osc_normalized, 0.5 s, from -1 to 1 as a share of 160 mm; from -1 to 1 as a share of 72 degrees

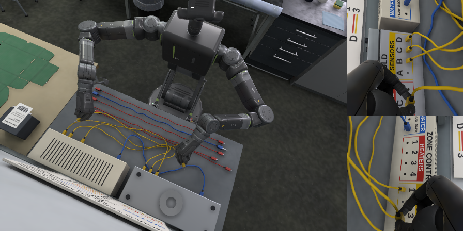R 623 -326 93, 55 -36 -75, 58 81 4, 0, tips 15 36 124, 16 58 125, 7 44 63, -10 42 57, -22 41 51. L 617 205 93, 56 33 -76, -60 79 -10, 1, tips 15 -36 124, 16 -58 125, 6 -45 63, -10 -42 57, -21 -41 52. Base. Camera 819 133 951, -42 -6 -90, -39 91 12

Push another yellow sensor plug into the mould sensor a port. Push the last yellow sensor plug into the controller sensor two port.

[0.258, 0.087, -0.168, 0.006, -0.041, 0.357, 1.00, 0.000, 0.000, 0.000, 0.000, 0.000, 0.000, 0.000, 0.000, 0.000, 0.000, 0.000, 0.000, 0.000, 0.000, 0.000, 0.269, -0.276, -0.173, -0.023, -0.057, -0.361, 1.00, 0.000, 0.000, 0.000, 0.000, 0.000, 0.000, 0.000, 0.000, 0.000, 0.000, 0.000, 0.000, -0.002, -0.006, -0.004, 0.000, 0.000, 0.000]
